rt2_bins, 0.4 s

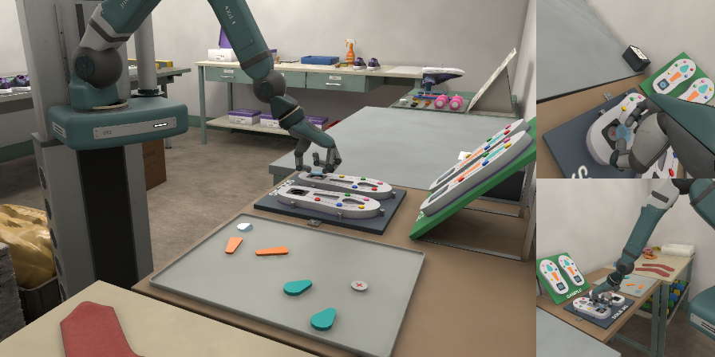R 457 356 40, 0 0 -100, 76 65 0, 14, tips 17 26 107, 18 66 108, 7 43 68. Camera 1171 -352 388, -74 58 -34, 62 79 0

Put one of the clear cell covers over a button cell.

0 126 129 127 128 128 130 228 128 128 128 128 128 128 128 128 128
